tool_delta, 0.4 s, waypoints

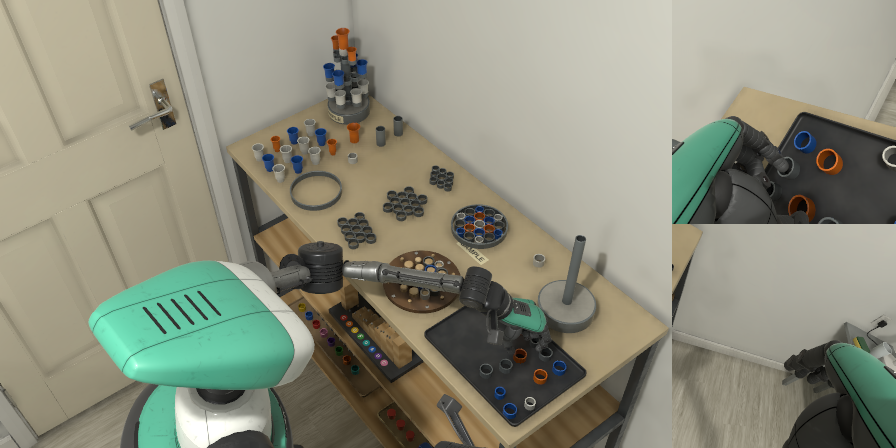R 188 1133 508, 0 100 0, 97 0 23, 96, tips 15 -12 123, 21 106 124, 4 106 125, -13 107 122, -28 104 102. L 288 1331 915, 3 100 -1, -100 3 -5, 26, tips 14 -18 124, 15 -75 125, 6 -43 74, -10 -41 66, -21 -39 60. Base. Camera 1395, -6 71 70, 100 8 0

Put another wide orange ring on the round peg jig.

L538473520501500507501t500500500i500500500m500500500r500500500l500500500 B500500500
